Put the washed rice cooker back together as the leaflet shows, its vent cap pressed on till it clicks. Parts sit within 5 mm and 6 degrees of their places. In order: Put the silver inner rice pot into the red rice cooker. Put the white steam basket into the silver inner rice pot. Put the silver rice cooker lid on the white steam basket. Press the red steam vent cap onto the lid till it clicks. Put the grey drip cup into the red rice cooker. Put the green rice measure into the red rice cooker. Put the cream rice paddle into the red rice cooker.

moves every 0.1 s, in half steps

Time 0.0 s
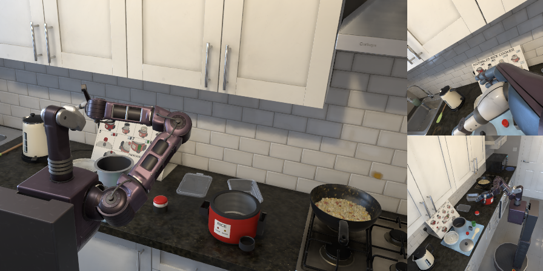C523 R395621586414533540545510589081t513490603i518589604m503590605r489590602l476588586e487618541

R496500498
R496496498
R496484498e500484500
R497468501e500468500
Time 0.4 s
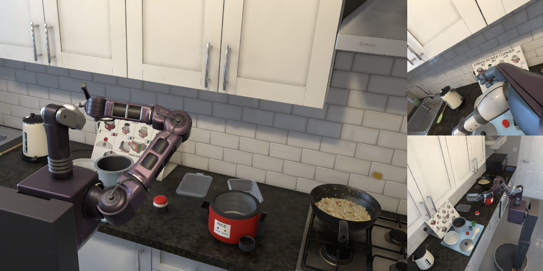C523 R395619586414533540545510589081t513490603i518589604m503590605r489590602l476588586e487617541

R496456500e500458500
R496448498e499454497
R496450498e499454497
R498458499e500458500
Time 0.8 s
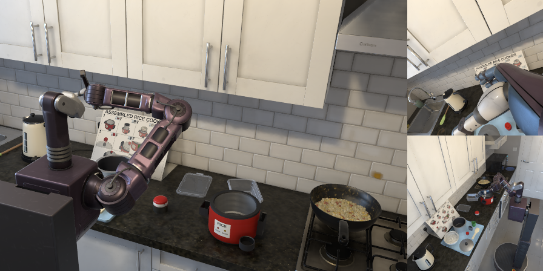C523 R395609586414533540545510589081t513490603i518589604m503590605r489590602l476588586e486607541

R498458499e500458500
R496458498e500458500
R496458498e500458500
R496458498e500458500
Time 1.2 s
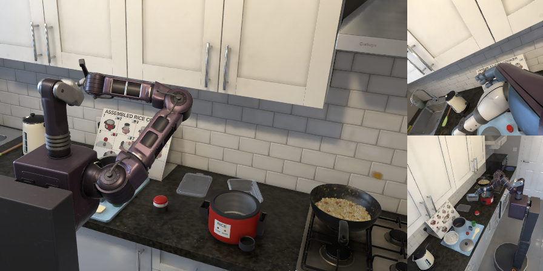C523 R395600586414533540545510589081t513490603i518589604m503590605r489590602l476588586e486598541

R496458500e500458500
R496464500e499460502
R496474498e503466503
R498488499e503482503
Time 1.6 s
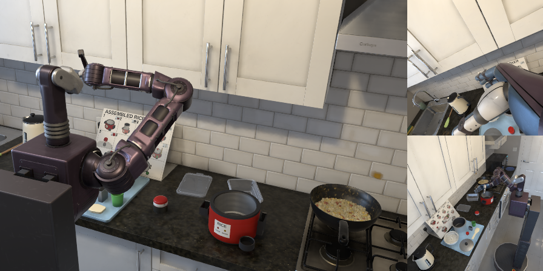C523 R395593586414533540545510589081t513490603i518589604m503590605r489590602l476588586e487590541

hold
hold
hold
hold
hold
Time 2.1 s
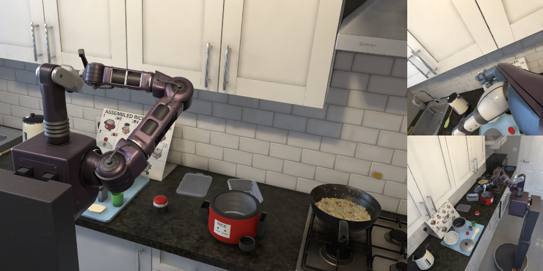C523 R395593586414533540545510589081t513490603i518589604m503590605r489590602l476588586e487590541

B500505498
B501514494
B502524489
B504533485
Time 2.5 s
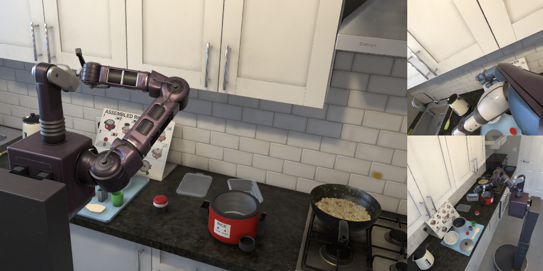C523 R391593589415533542547510588081t513490603i518589604m503590605r489590602l476588586e482589542

B504541482
B505549479
B506555476
B507560473
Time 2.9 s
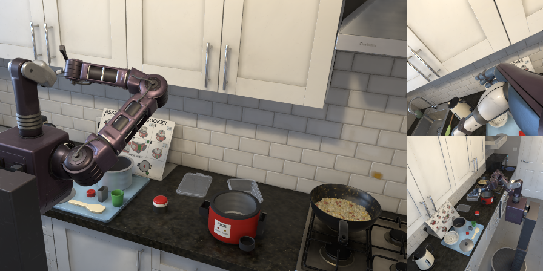C523 R378593598418533547553509584081t513490603i518589604m503590605r489590602l476588586e467589545

B507565471
B507567470
B508568470
B508569469
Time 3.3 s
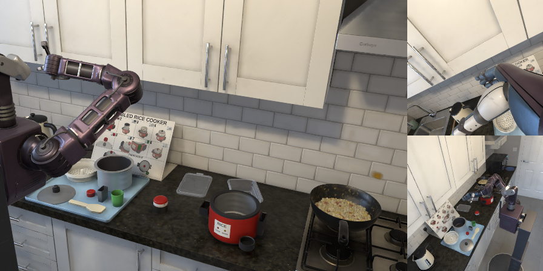C523 R361593612423533554560509579081t513490603i518589604m503590605r489590602l476588586e446589551

B507567470
B507564471
B506559474
B505553477
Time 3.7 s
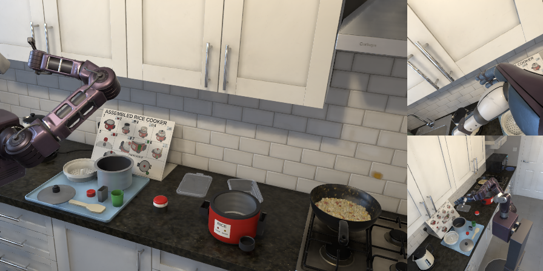C523 R347593627428533561567510574081t513490603i518589604m503590605r489590602l476588586e426589558

R501500498 B505545480
B504538483
B503529487
B502520491
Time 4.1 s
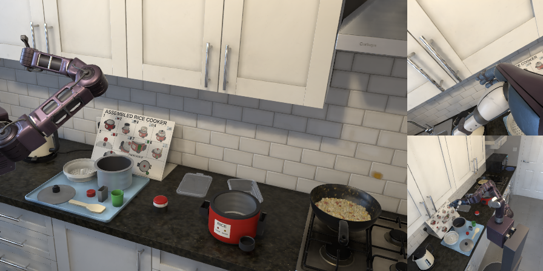C523 R339593635431533564570510571081t513490603i518589604m503590605r489590602l476588586e414589563

B501510495
hold
hold
hold
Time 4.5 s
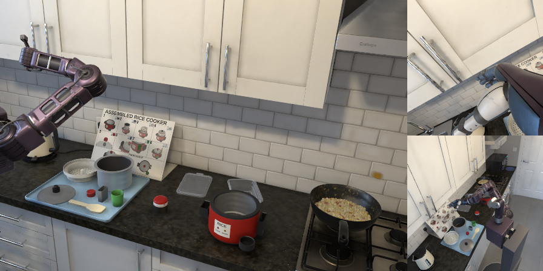C523 R340593635431533564570510570081t513490603i518589604m503590605r489590602l476588586e412589564

hold
hold
hold
hold
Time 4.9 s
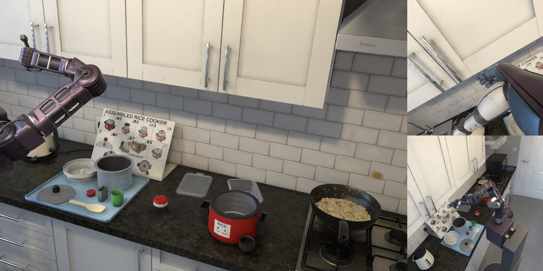C523 R339593636431533564570510570081t513490603i518589604m503590605r489590602l476588586e413589564

hold
hold
R494504500497498503500
R489514500490494513500
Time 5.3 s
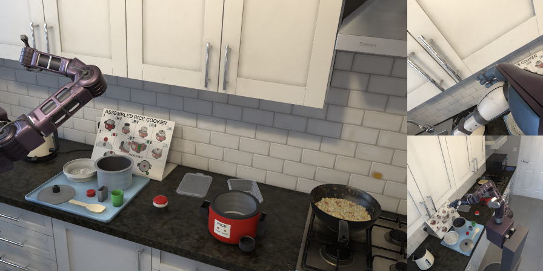C523 R339593635430533563569512571081t513490603i518589604m503590605r489590602l476588586e413590564

R482528497483488525500
R476538490473482538500e520536509
R470544483464478554500e525548508
R466544477455476566500e528562510
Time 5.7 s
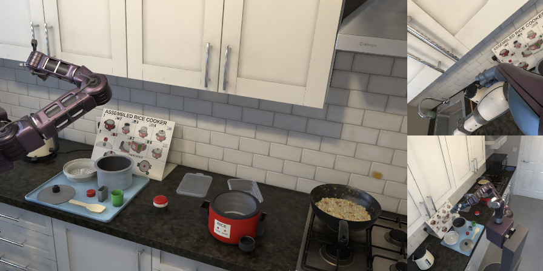C523 R334601632414519547550548572081t513490603i518589604m503590605r489590602l476588586e416597566

R465538470447474580500e530578511
R466522466441474594500e534590508
R478506465433474608500e532602502
R497488471429478618500e528610495
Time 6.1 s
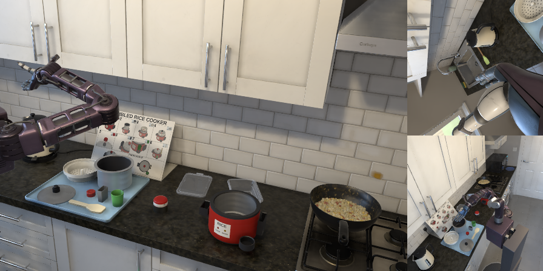C523 R328603625410470532486589543081t513490603i518589604m503590605r489590602l476588586e423615568

R524474484422482628500e526620485
R553470503417486634500e517624479
R583480524414492637500
R614502544410500640500
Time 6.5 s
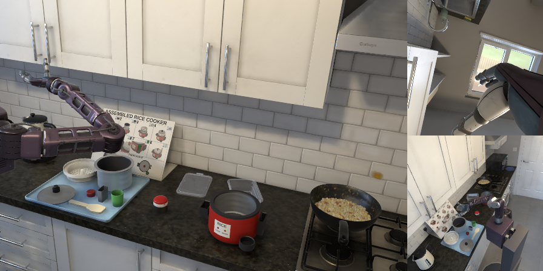C523 R344597628461431561411544493081t513490603i518589604m503590605r489590602l476588586e427640563

R636536558409504639500
R649576563409510638500e491614440
R649618559410516631500e483604437
R637656545411520623500
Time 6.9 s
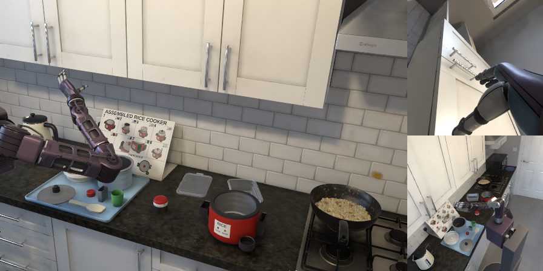C523 R377617642519479596415447505081t513490603i518589604m503590605r489590602l476588586e426663551

R617684526414524616500
R591692501420526603500e478566430
R567692480424526592500e476556433
R546684463429526581500e477544436
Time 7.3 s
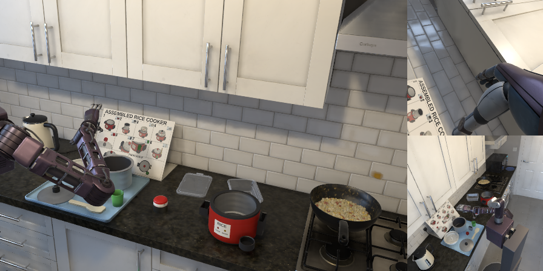C523 R396659640524550583473421556081t513490603i518589604m503590605r489590602l476588586e421677537

R527660453437524567500e480532444
R510632450448520552500e485524454
R502602455460516539500e489518465
R498568464471512527500e491510475
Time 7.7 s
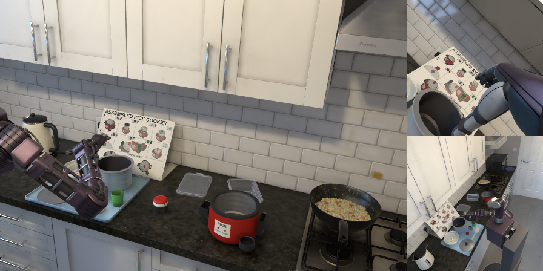C523 R398686630510581557508442581081t513490603i518589604m503590605r489590602l476588586e418683527

R496538479482508516500e495504487
R497514492491502505500e500500496
hold
hold
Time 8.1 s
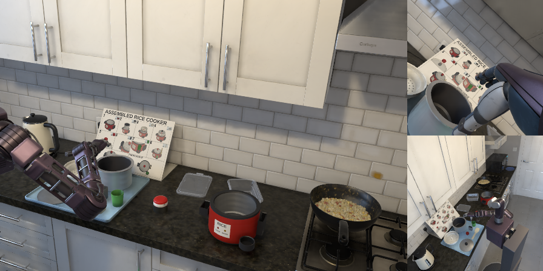C523 R398690628507585552512447584081t513490603i518589604m503590605r489590602l476588586e417684525

hold
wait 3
R495498502
hold
hold
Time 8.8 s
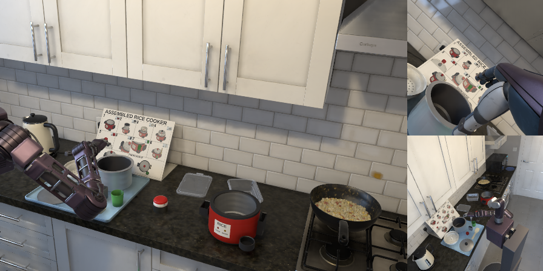C523 R398689628507585552511447584081t513490603i518589604m503590605r489590602l476588586e417684525

hold
R505514498t500511501i500489501m500488500r500488500l500491504
R510530496i500488501
R512544497t500513501i500487500m500488500r500489500l500493504
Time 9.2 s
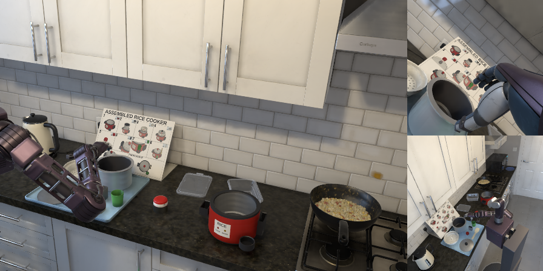C523 R399693627507585552511447584067t513499605i518578605m503579605r490579602l476580589e416684523

R512552498t500511500i500489500m500488500r500489500l500493503
R506548500t500512500i500488500m500488500r500488500l501489502
R501534503t500512500i500488500m500488500r500489500l501485501
R497518501t500503500i500498500m500499500l500492500
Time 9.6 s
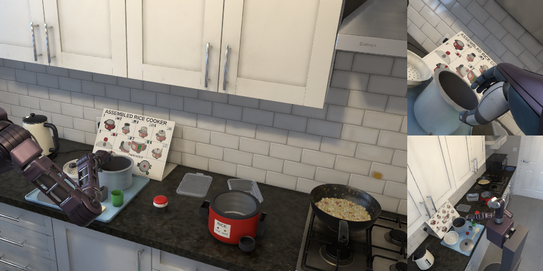C523 R401702627507585552511447584039t513513605i518564605m503565605r490566602l477566592e414687521

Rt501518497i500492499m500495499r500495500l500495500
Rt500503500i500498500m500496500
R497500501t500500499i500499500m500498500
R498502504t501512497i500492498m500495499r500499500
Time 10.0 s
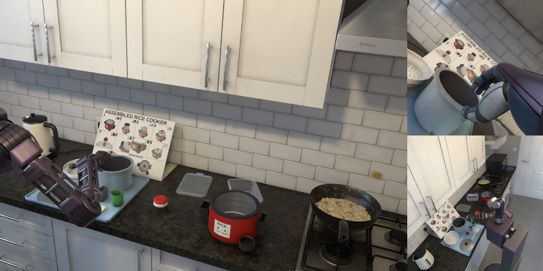C523 R401703627507585552511447584032t513518604i518562605m503563605r490563602l477564592e413687520

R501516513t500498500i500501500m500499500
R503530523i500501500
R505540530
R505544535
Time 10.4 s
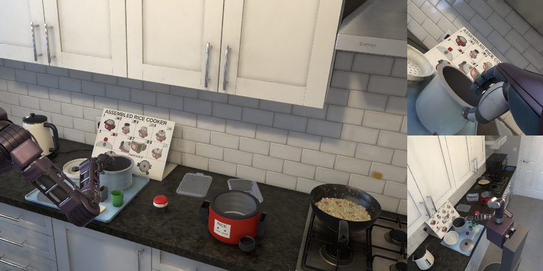C523 R402709632507585552511447584031t513518604i518561605m503561605r490562602l477564592e411689523

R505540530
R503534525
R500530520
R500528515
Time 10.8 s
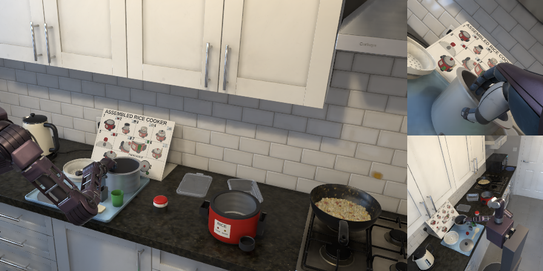C523 R403717637507585552511447584032t513517604i518561605m503561605r490562602l477564592e408692528

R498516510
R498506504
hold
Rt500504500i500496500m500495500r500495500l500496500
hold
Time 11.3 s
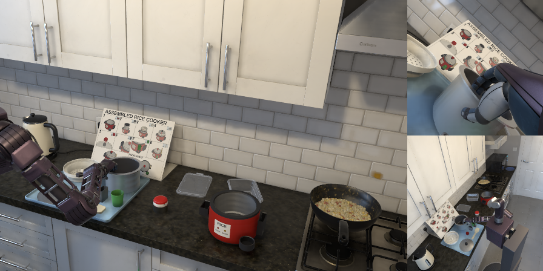C523 R403718638507585552511447584031t513517604i518561605m503561605r490561602l477563592e407692529

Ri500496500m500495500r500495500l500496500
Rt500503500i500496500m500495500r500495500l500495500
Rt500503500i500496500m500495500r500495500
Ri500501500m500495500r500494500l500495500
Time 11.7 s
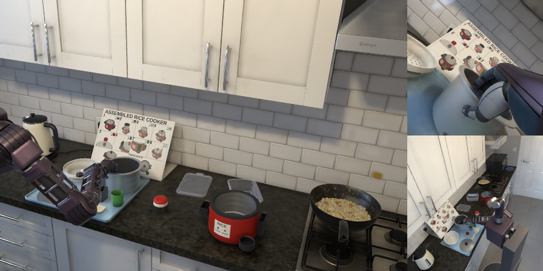C523 R403718638507585552511447584021t513522604i518556605m503554605r490555602l477557592e407692529

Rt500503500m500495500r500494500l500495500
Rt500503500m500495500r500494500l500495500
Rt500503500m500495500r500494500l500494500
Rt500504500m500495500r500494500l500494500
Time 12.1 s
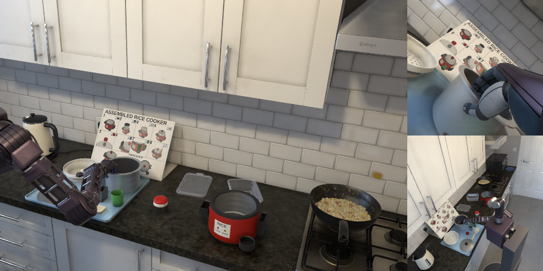C523 R403718638507585552511447584015t513525604i518558605m503548605r490547603l477551592e407692529

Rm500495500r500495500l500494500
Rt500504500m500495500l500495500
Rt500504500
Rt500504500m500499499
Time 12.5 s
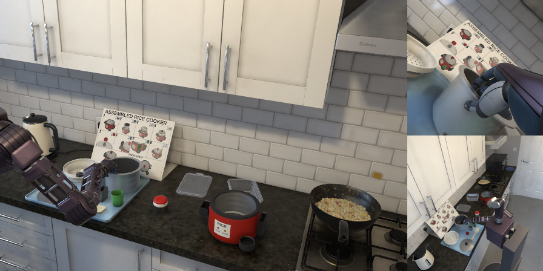C523 R403718638507585552511447584009t513529604i518558605m503543606r490543603l477544592e407692529

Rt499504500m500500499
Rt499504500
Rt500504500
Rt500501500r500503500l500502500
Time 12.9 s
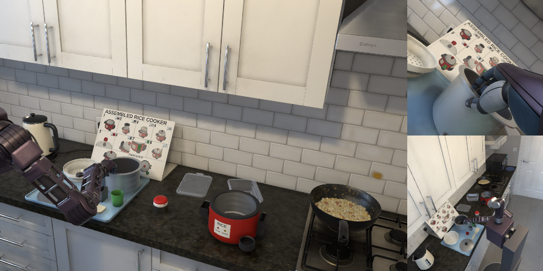C523 R403718638507585552511447584005t513533605i518558605m503544606r490542603l477544592e407692529

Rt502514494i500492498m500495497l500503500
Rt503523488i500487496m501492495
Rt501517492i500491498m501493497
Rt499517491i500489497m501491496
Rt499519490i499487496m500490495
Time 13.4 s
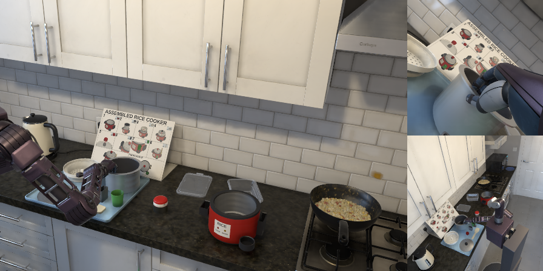C523 R403718638507585552512447584000t516539602i518555605m504543605r490545603l477547592e407693529

Rt499523486i499485494m500489493
Rt500526483i499484493m501488492
R497494501t500529481i500482493m502487492
R497474501t500529480i501482493m500485491
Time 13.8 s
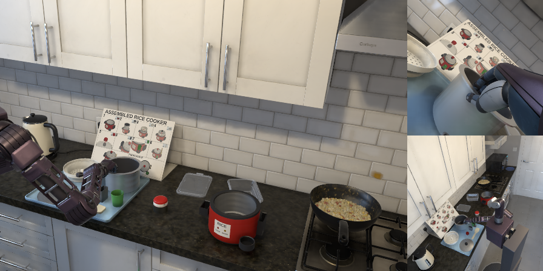C523 R403718638507585552512447584000t517541601i516554604m504543605r490545603l477547592e407692529

R499448497501502498500t499528480
R512424492501512498500i500480492m502485490e522480499
R529410484500522500500t496527481m502484489l501498499
R551414472500528500500
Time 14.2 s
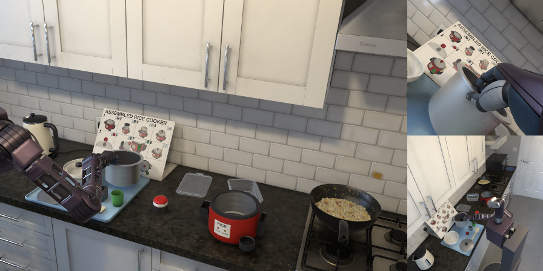C523 R406704637511585551518448583000t518542601i516554604m503543606r490545603l477547592e411689529

R568428462500532500500
R581442456498532499500t495525482
R589452453498530499500
R592460452499530497500
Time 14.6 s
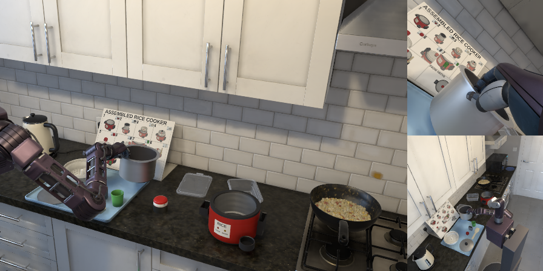C523 R423692628521586546537449578000t518542601i515554604m503543605r490545603l478546591e416684525

R592464452499530497500t494525483i502480491m502484489
R589468453499528497500e525468467
R592470452499526497500
R595472451498526499500t492525482m502483488
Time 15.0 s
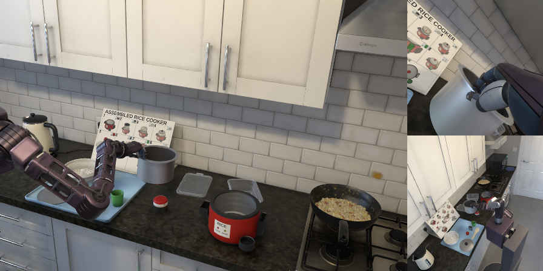C523 R444685617530587540552450569000t518542601i517554604m503543605r490545603l477546592e421677518

R595474451498526499500
R595476451499528497500
R593478450499526497500
R592478452499526497500i500481492l501498499
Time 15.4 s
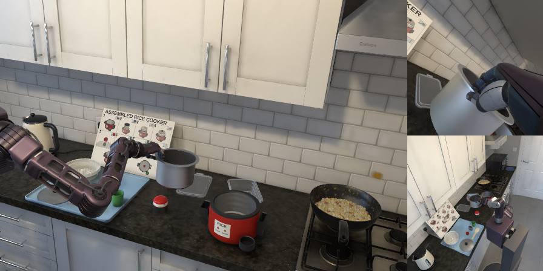C523 R465681607537587532564451559000t518542601i517554604m503543605r490545603l477546592e425672513

R592478452498526499500e514472488
R595478451498528499500e514472493
R595478451499526497500
R596480452499526497500
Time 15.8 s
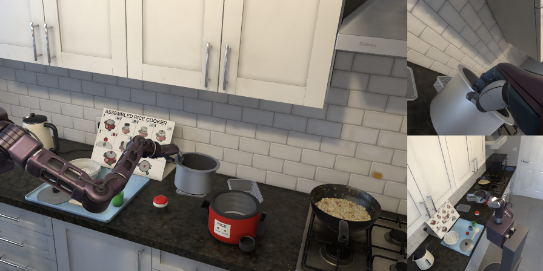C523 R486677596541588524575452546000t518542601i517554604m503543605r490545603l478546591e427666512

R596482452499528497500
R595484451497528497500
R592484452496528498500m502482487l502498499
R592488452498528499500
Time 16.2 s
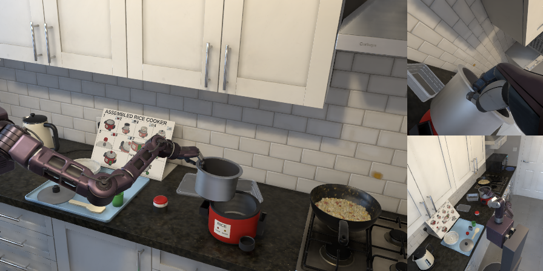C523 R507674585545588514583453531000t518542601i517554604m503543605r490545603l478546591e430663518

R585494458499528497500
R566504467497524497500l501499500
R541510480497516497500
R517508490497510497500
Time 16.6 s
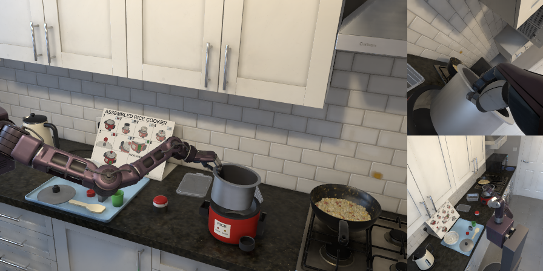C523 R522676578546589505587454518000t518542601i517554604m503543605r490545603l479546591e431660526

hold
hold
Rl499499499
hold
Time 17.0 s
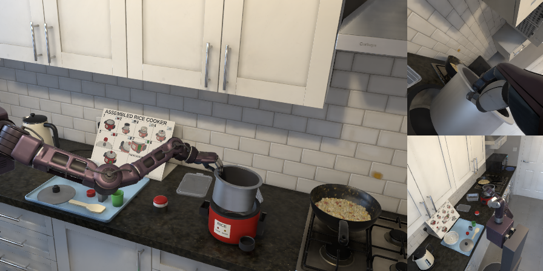C523 R523676577547588504587453516000t518542601i517554604m503543605r490545603l479546591e431660527

hold
R497494518502500490500
R498494536505500483500
R496500540506500481500
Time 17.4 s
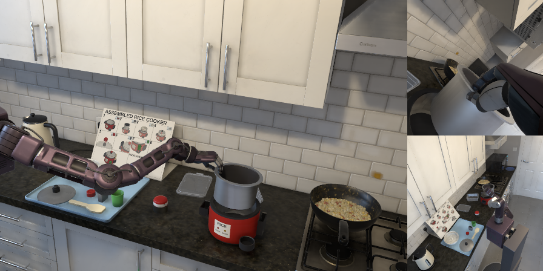C523 R523676581552586506584448515000t518542601i517554604m503543605r490545603l478547591e431662530

R496508529505500483500
R496506514
hold
hold
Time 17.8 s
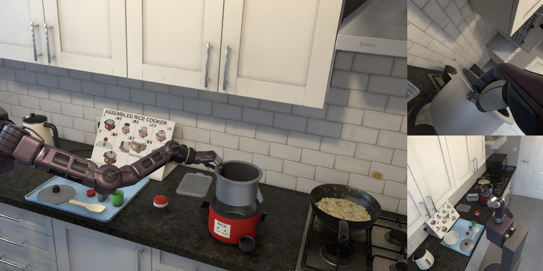C523 R524677585557582508581442514000t518542601i517554604m503543605r490545603l478547591e430664532

hold
hold
R494496500
R494494500
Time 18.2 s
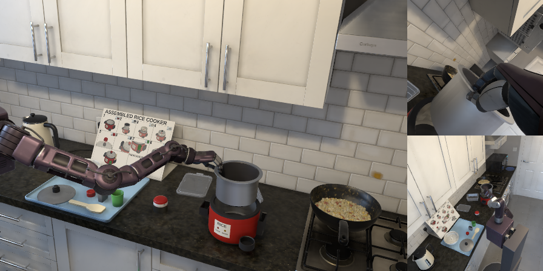C523 R523677585557582508580442514000t518542601i517554604m503543605r490545603l478547591e429664532

hold
hold
hold
R494510500503500503500
R494522500506500507500
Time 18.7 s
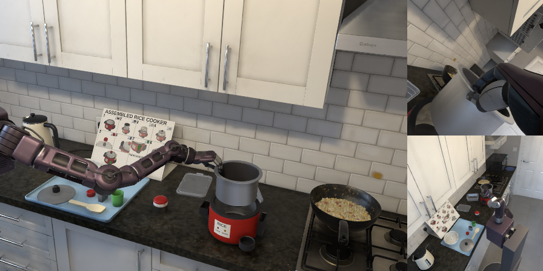C523 R523678585556582508581443513000t518542601i517554604m503543605r490545603l478547591e429664532

R494532498504500506500
R496536498
R496542498
R496546500
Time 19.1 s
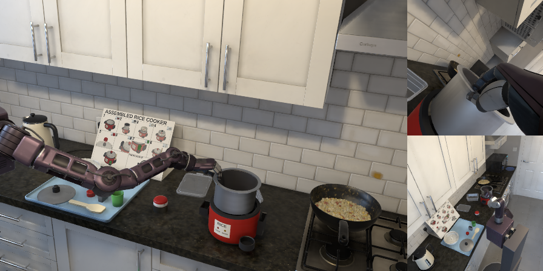C523 R523687585553584510583446512000t518542601i517554604m503543605r490545603l478547591e428666533

R496554500500500496500
R496558500
R494558500498500495500
R494556500498500495500
